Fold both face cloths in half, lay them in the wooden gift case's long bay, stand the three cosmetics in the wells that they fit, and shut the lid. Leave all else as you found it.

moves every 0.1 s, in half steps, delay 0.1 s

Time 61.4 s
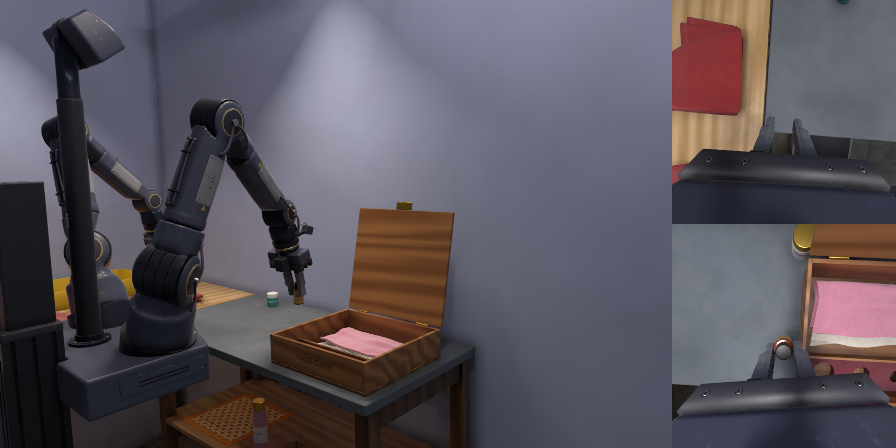C507 R474586597515597521581500441025e437475538 L364581670517597519572501431025e320473610

R555496403500506500500
R556494405500506500500
R558494403498506499500
R554496405498506499500
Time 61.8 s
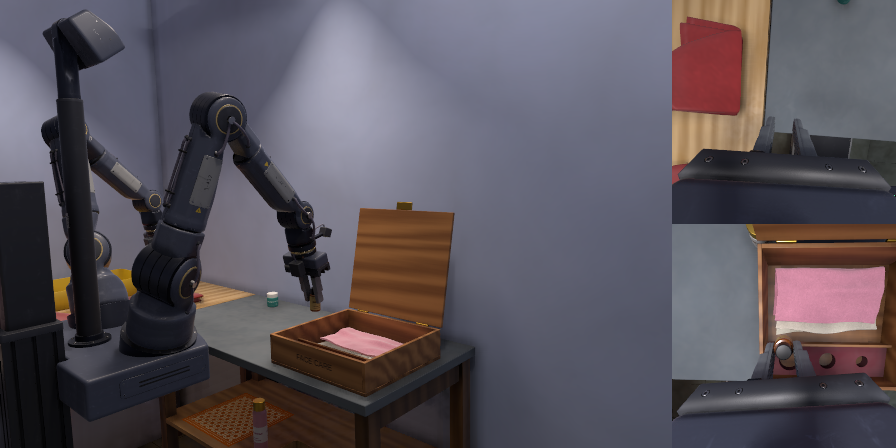C507 R486586577516596521578501438025e441474524 L364581670517597519572501431025e320473610

R552496406500506500500
R556494405500506500500
R556494405498506499500
R556496405498506499500
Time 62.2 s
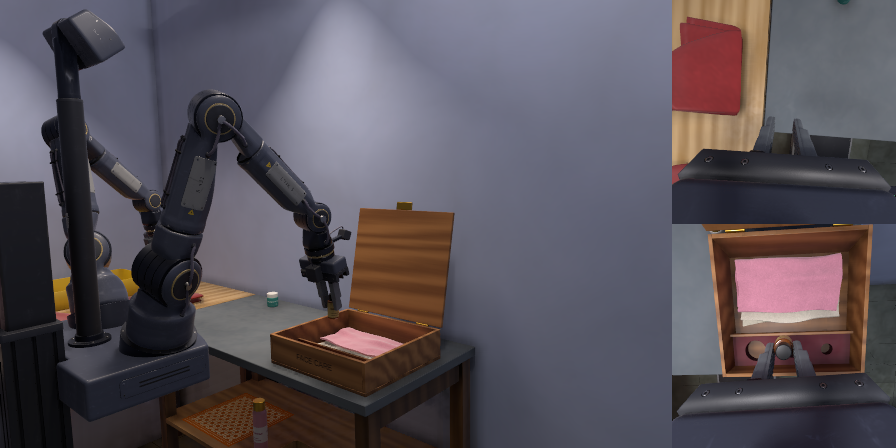C507 R497585557517597520576500434025e441474514 L364581670517597519572501431025e320473611

R550496412500506500500
R544496423
R531496443498504499500
R517498465
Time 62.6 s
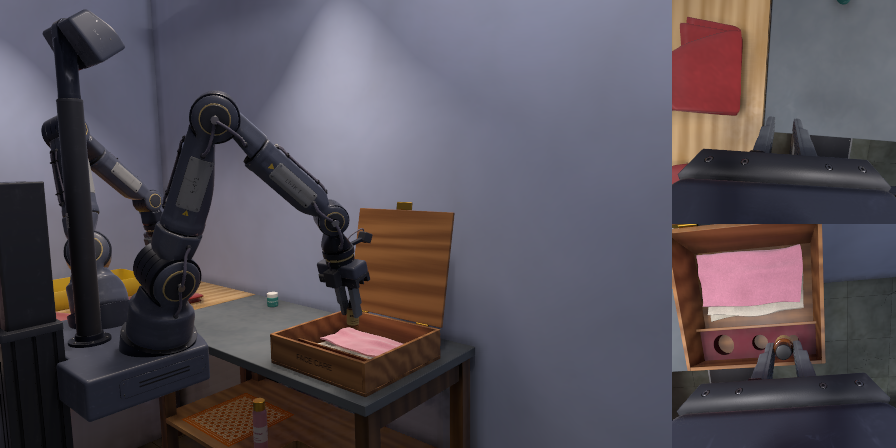C507 R508584540517597519573500432025e443475510 L364581670517597519572501431025e320473611

R508498483
hold
hold
hold
hold
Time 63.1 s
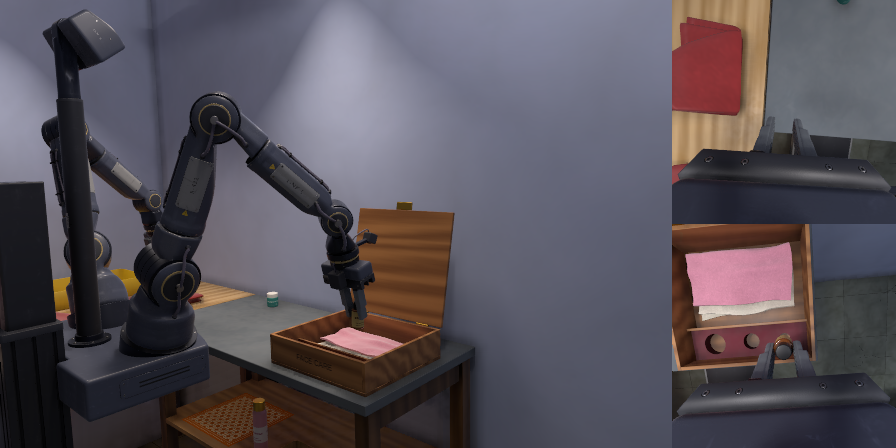C507 R510584537518597518573500431025e443475509 L364581670517597519572501431025e320473611

hold
hold
R497498500
R496498502
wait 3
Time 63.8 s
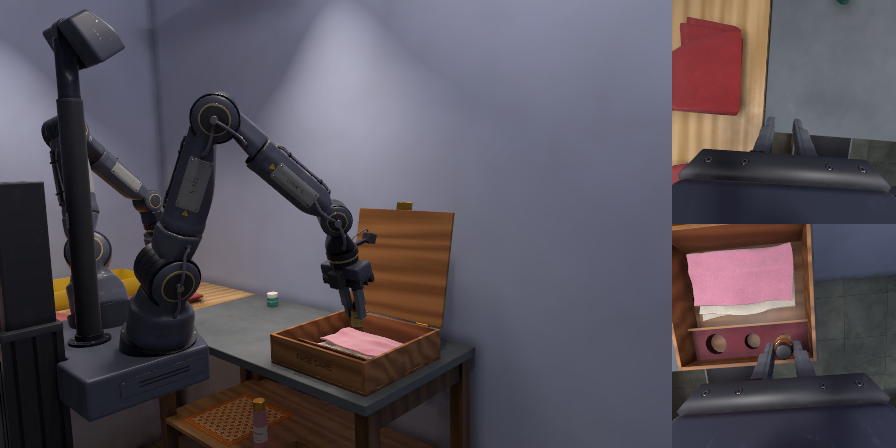C507 R509584537518597518573500431025e443475509 L364581670517597519572501431025e320473611

R497510498
R496522495
R496542495
R495558494
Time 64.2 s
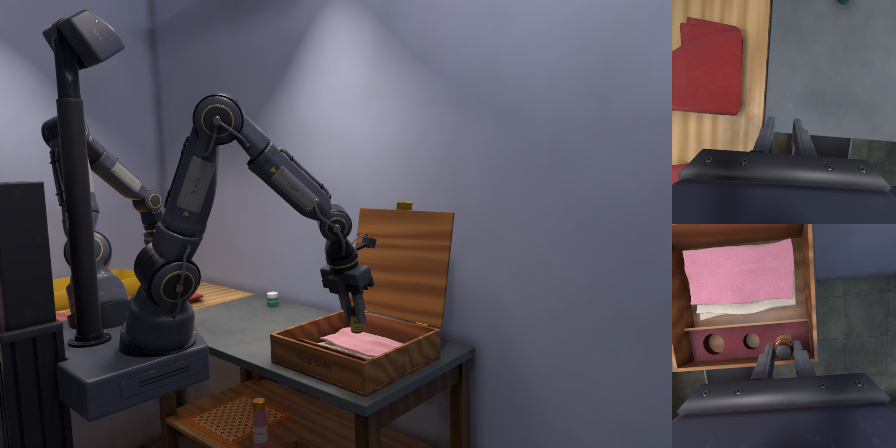C507 R509588537518597518573500431025e444476510 L364581670517597519572501431025e320473611

R492572494
R492574494
R495562494
R496546495
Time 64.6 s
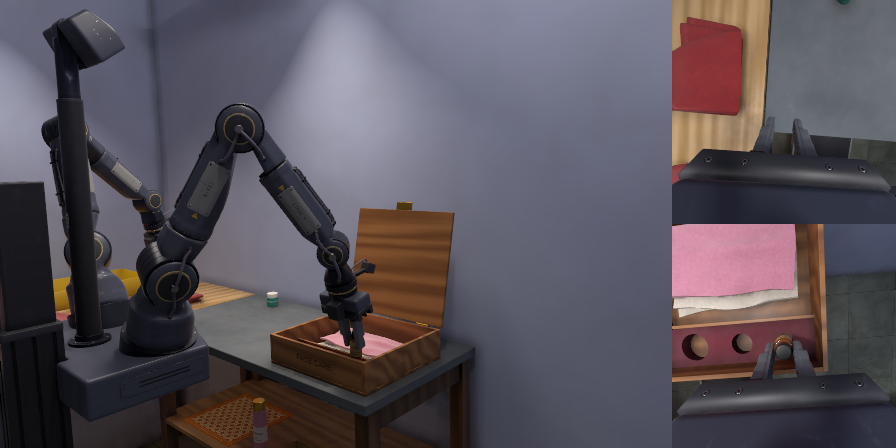C507 R508603536518597518573500431025e454480514 L364581670517597519572501431025e320473611

R497530498
R497522500
R499510502
hold
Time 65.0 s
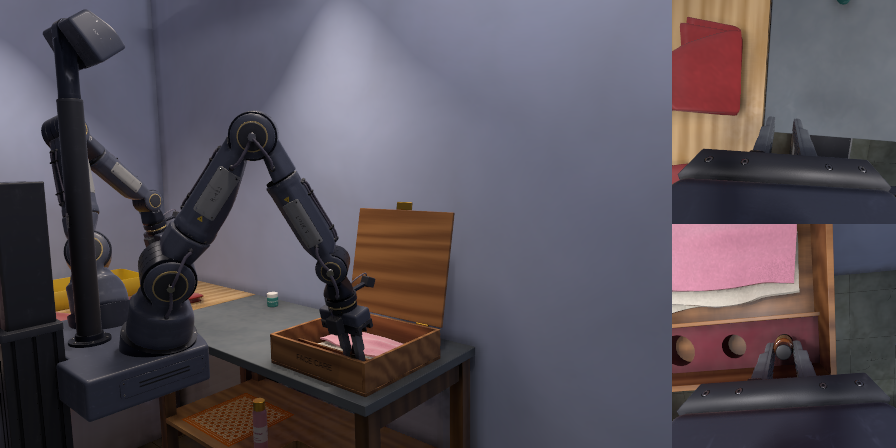C507 R508609536518597518573499431025e460484515 L364581670517597519572501431025e320473610

hold
hold
R498508499
R498520499
R498520499
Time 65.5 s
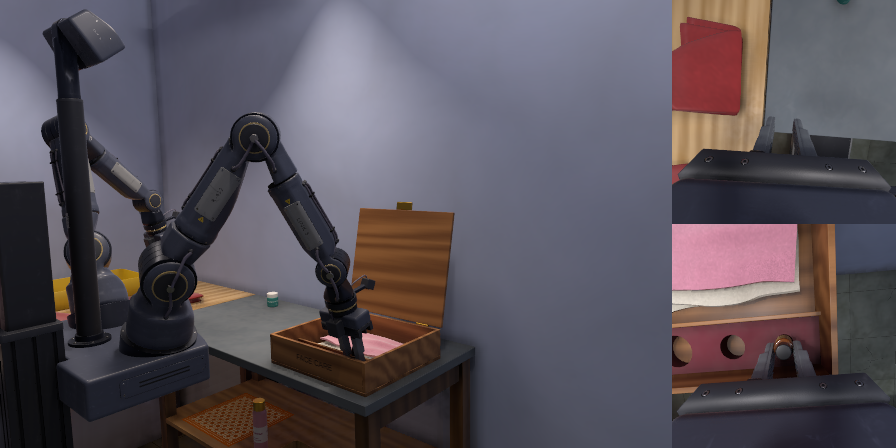C507 R508611536518597518573499431025e461485515 L364581670517597519572501431025e320473610

R498514499
hold
R498500499502500501513
hold
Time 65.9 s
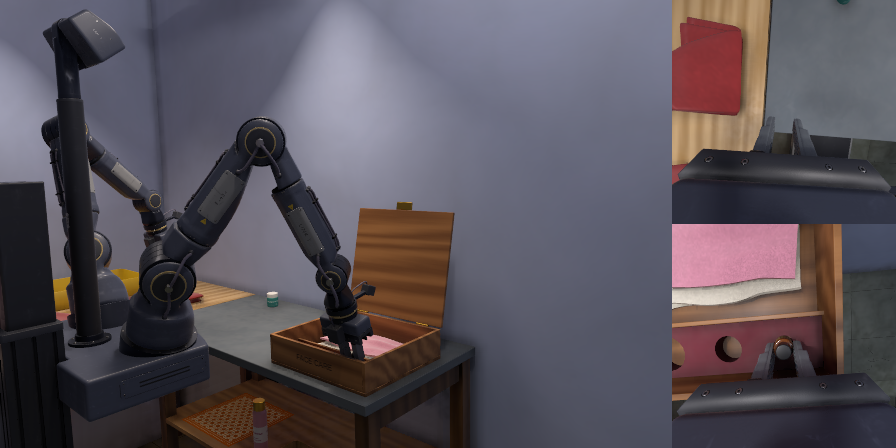C507 R508613536518597518573500431025e464487515 L364581670517597519572501431025e320473610

hold
hold
hold
hold
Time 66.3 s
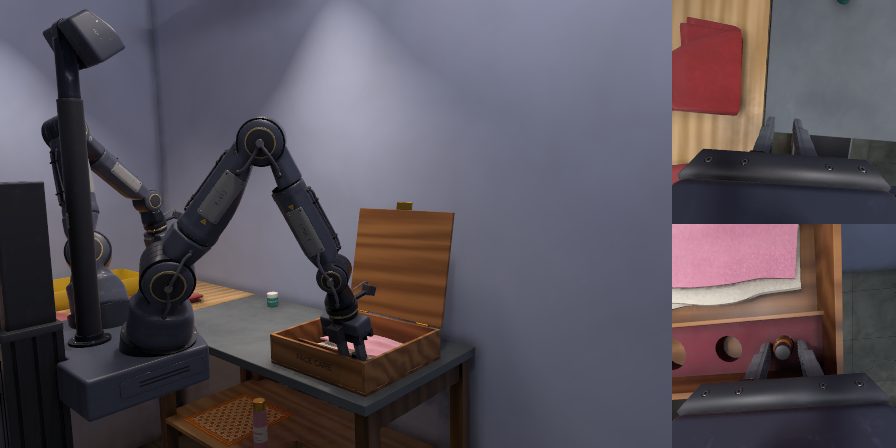C507 R508613536517597519573500431038e464487514 L364581670517597519572501431025e320473610

R498496499 L500498500
R498486499e488492509 L509500505
R498472499 L523504510500500500506
R500446500 L544508519
R498424499 L563512526498500499512
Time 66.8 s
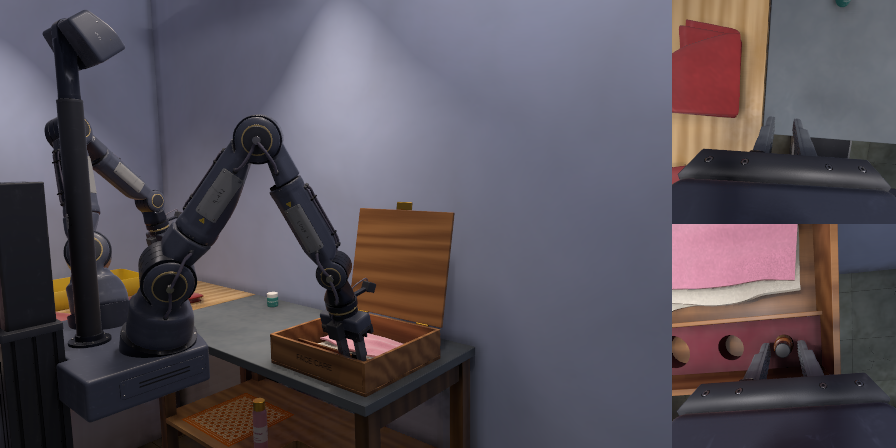C507 R508611536518597519573500431038e461485515 L367581671517597519572501431025e323473612

R498412499 L580514534e595504538
R498416499 L591516540501500498518
R498438499 L593516540
R498458499 L595518541500500500506
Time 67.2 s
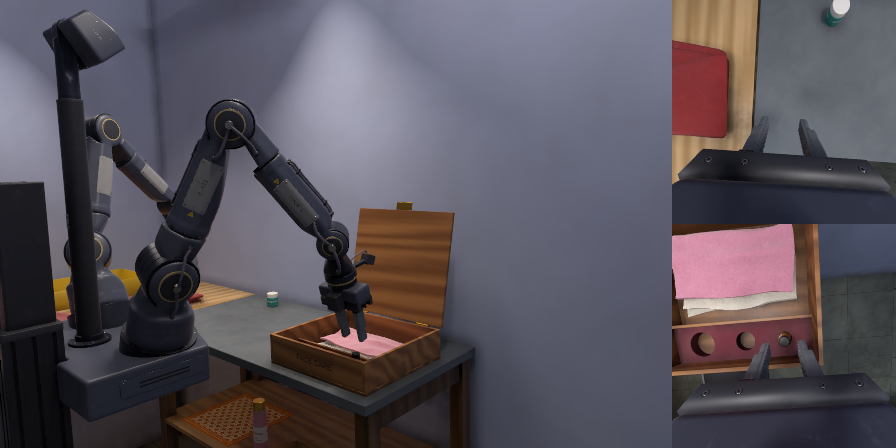C507 R508594536518597519573500431038e448477513 L383584679517597519573500431043e341474620

R498480499 L592516541
L597516542501500498506
L597516542
L597518542501500498506
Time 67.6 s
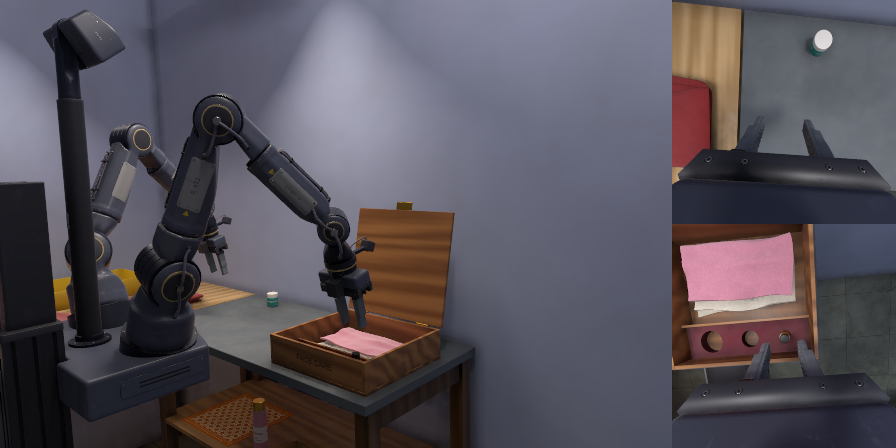C507 R508588536517597519573500431038e444476510 L403588687517597518572500431055e359480627

L592518541
L591520540500500497503
L585530538
L574540535
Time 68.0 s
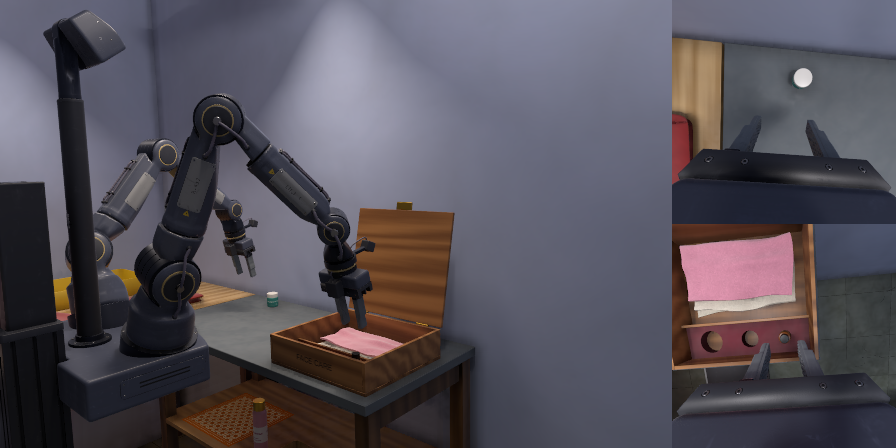C507 R508588536517597519573500431038e444476510 L424592696518597518572500431064e374491634

L564550529
L548554522
L530544513
L517528508
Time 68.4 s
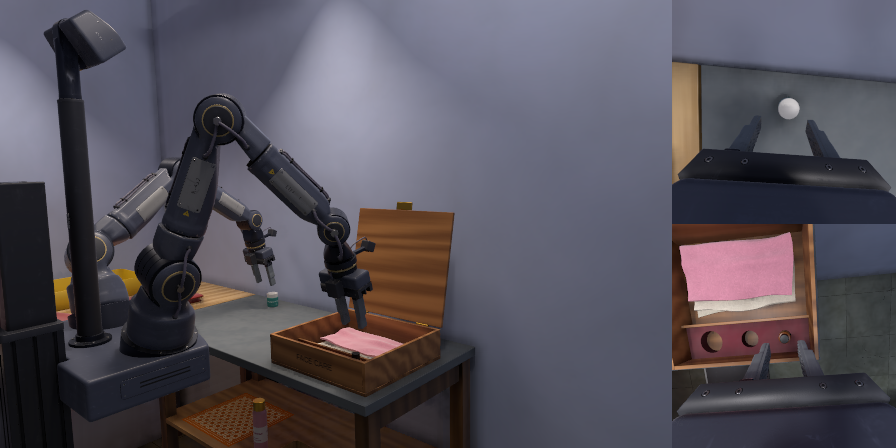C507 R508588536517597519573500431038e444476510 L438603702518597518572499431064e385504640

L506512505
hold
hold
hold
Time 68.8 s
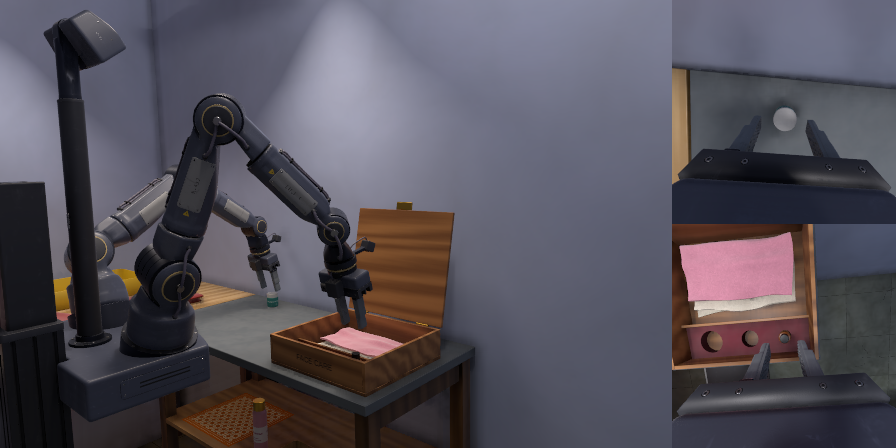C507 R508588536517597519573500431038e444476510 L441607704518597518572499431064e388508641

hold
hold
L496498502
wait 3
L503508502
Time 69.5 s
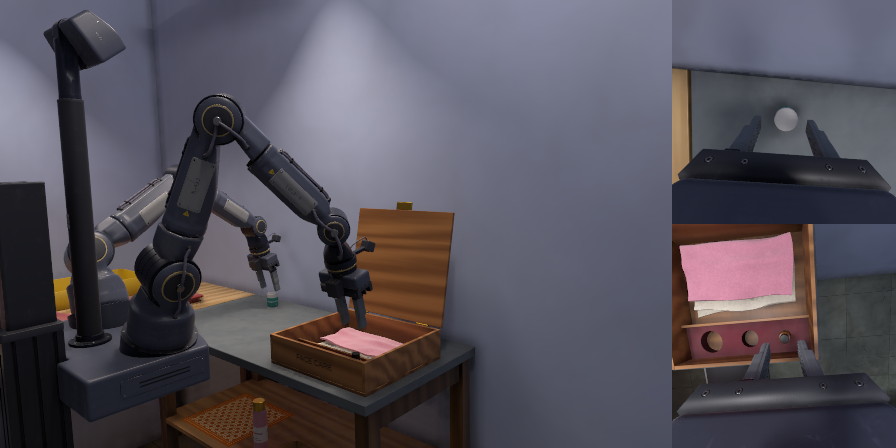C507 R508588536517597519573500431038e444476510 L441607704518597518572499431064e387508642

L511520506
L509530505
L506532502
L503528500
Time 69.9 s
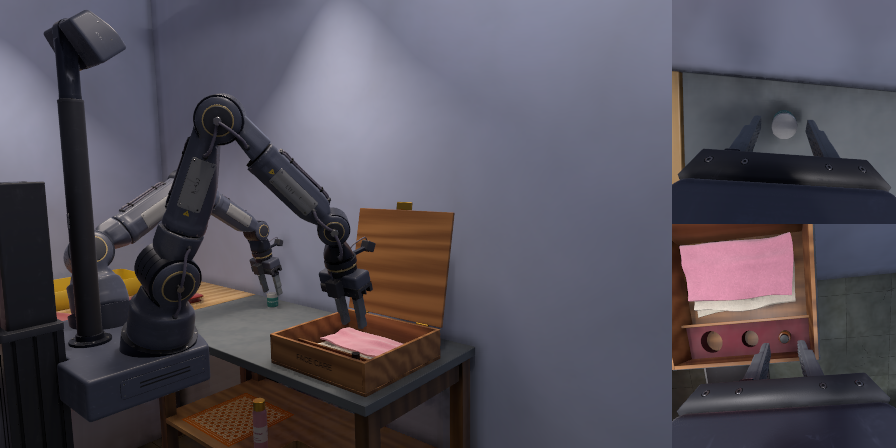C507 R508588536517597519573500431038e444476510 L442611705518597518573500431064e389512643

L500520500
L498510499
L498502499
hold
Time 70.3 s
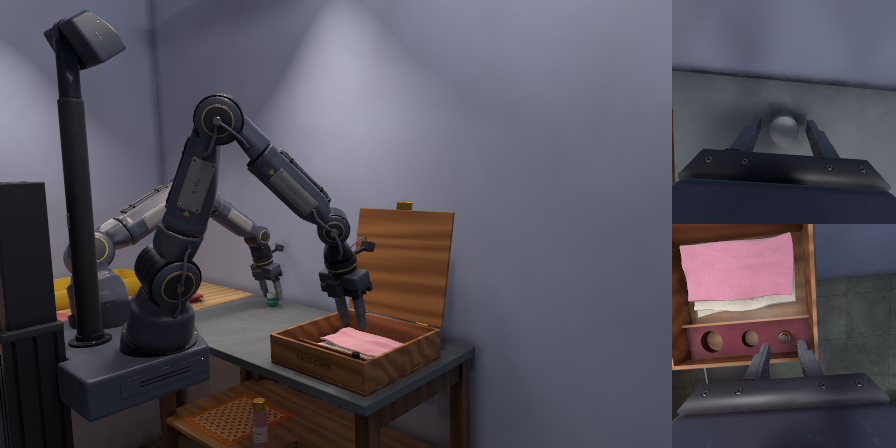C507 R508588536517597519573500431038e444476510 L443615705518597518572499431064e390515644

L497498500500500500460
L497498500500500500460
L497498500500500500460
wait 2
L498500499500500500460
L498500499500500500461
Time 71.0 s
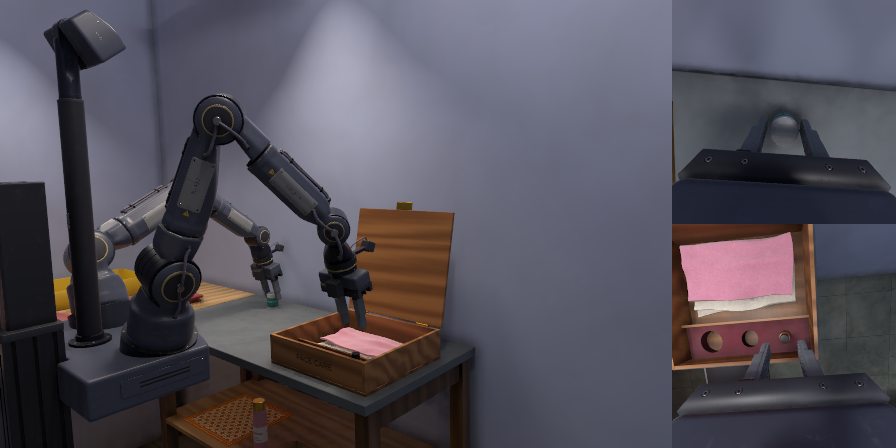C507 R508588536517597519573500431038e444476510 L443615705518597518572500431039e390515644

hold
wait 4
L498488499
L498474499
L499450502
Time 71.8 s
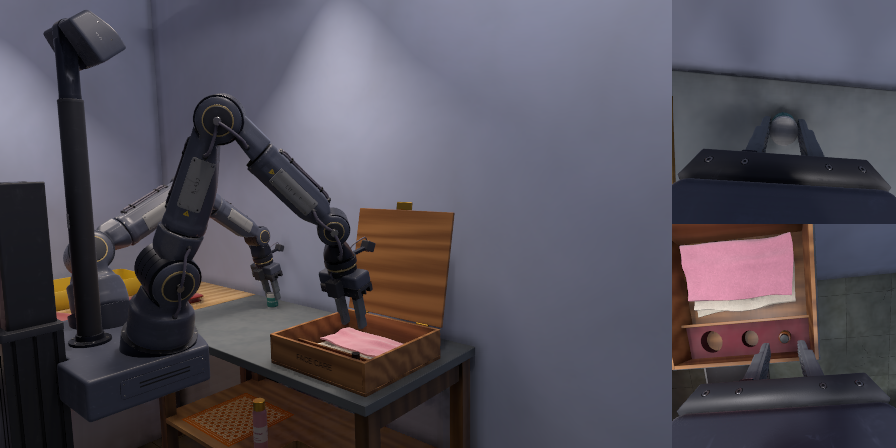C507 R508588536517597519573500431038e444476510 L443615705518597518572500431037e390515644

L498428499
L493412492
L484406485
L466420466e471434462
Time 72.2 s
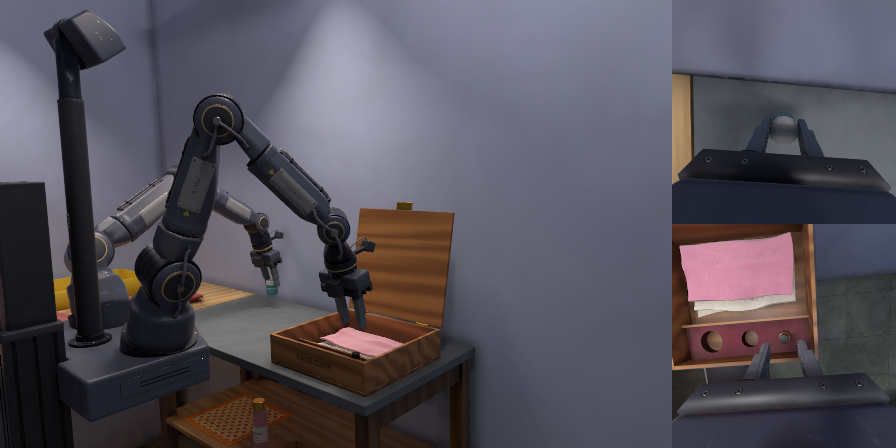C507 R508588536517597519573500431038e444476510 L443601704518597518572500431037e387507641

L448442447
L436464433
L430478428
L426486425
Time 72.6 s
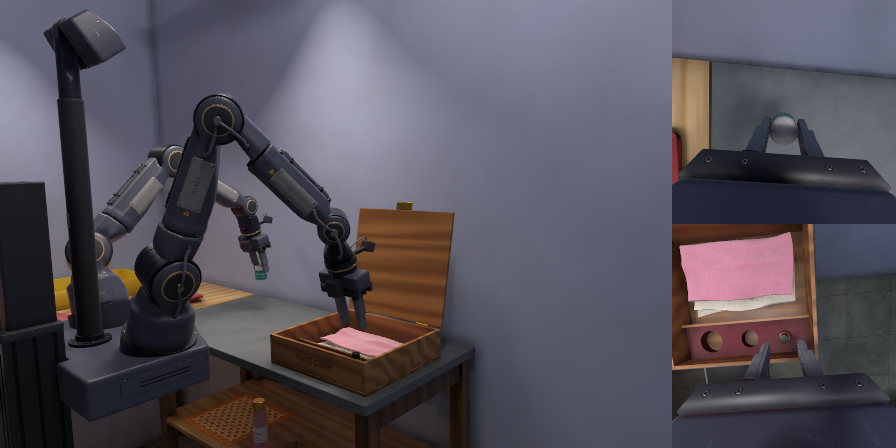C507 R508588535517597519573501431038e444476510 L433588695518596519572499431037e379492632

L430488428
L435488434
L444488441
L461492459
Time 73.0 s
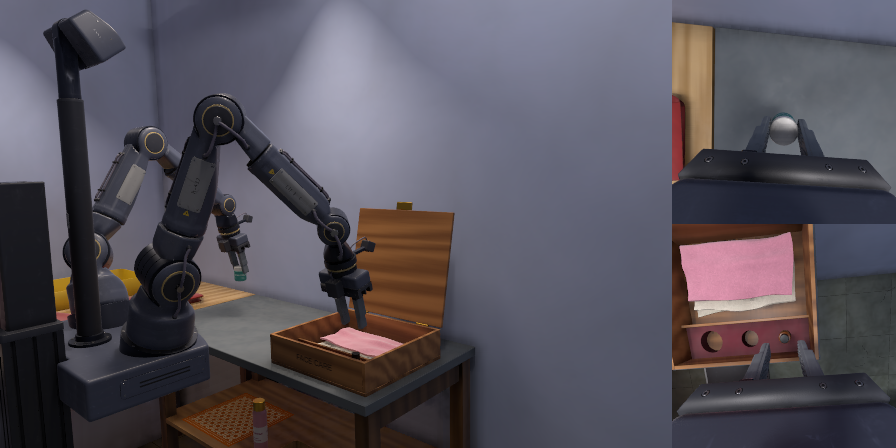C507 R508588536517597519573501431038e444476510 L419586680518597519572500431037e366481623

L474496475
L486498489
L495498496
hold
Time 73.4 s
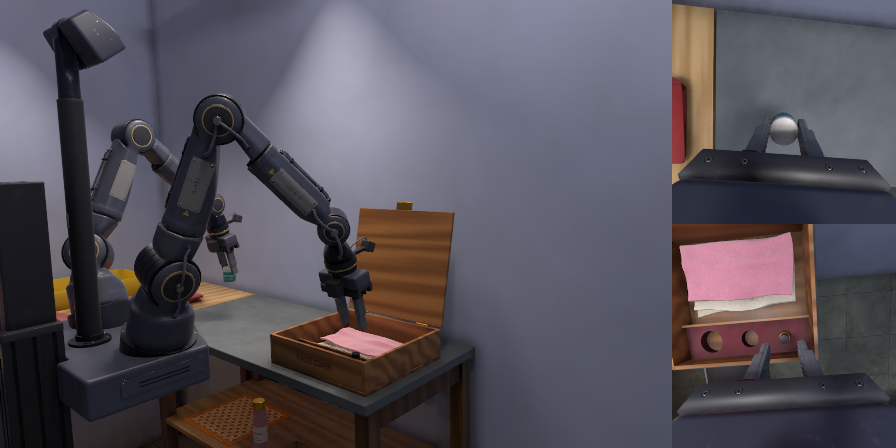C507 R508588536517597519573500431038e445476510 L413585673518597518572500431037e361477619

hold
L498498499 B500499500
B500493500
B500483500
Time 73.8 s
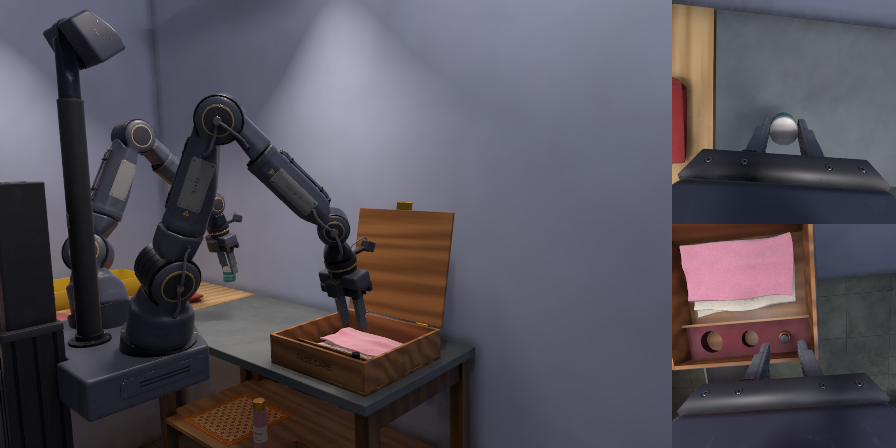C507 R508588536517597519573500431038e445476510 L413585673518597518572500431037e361477619

B500470500
L502498494502500501500 B500458500
B500448501
L500498497 B500441501
